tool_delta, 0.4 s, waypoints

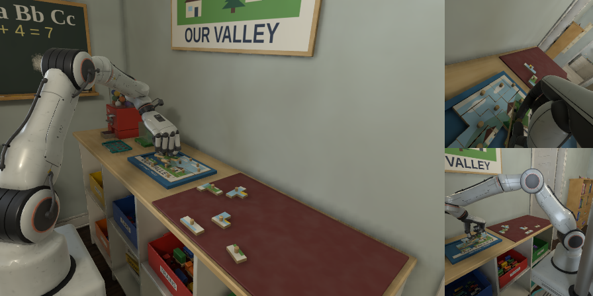R -209 418 1047, 3 100 -1, 83 -3 -56, 0, tips 23 50 154, 26 78 156, 9 64 89, -15 60 80, -32 59 72. Base. Camera 479, 2 33 94, 100 -5 0

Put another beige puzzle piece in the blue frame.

R513445510501498534500t501506498i501494497m500500500r500500500l501500500 B500500500
